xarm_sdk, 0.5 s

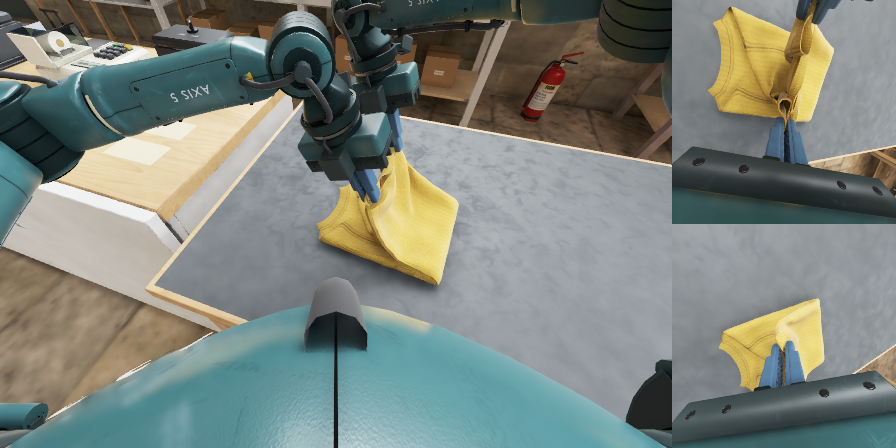R 522 -104 983, -16 -34 -93, -38 -84 38, 6. L 398 -51 983, 1 -41 -91, -37 -85 38, 4. Base. Head 0 52. Camera 105 0 1282, 62 0 -79, 0 -100 0
right.set_servo_cartesian([522.2, -103.7, 983.0, 157.8, 0.3, -24.7])
right.set_gripper_position(48)
left.set_servo_cartesian([398.2, -51.3, 983.4, 157.6, -8.9, -19.8])
left.set_gripper_position(28)
base.move(0.0, 0.0, 0.0)
head.move(0.0, 51.9)

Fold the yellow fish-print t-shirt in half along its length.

right.set_servo_cartesian([525.1, -96.8, 970.7, 156.5, 0.2, -24.8])
right.set_gripper_position(39)
left.set_servo_cartesian([402.1, -42.9, 971.0, 156.1, -8.5, -19.7])
left.set_gripper_position(0)
base.move(-0.1, -0.2, 0.0)
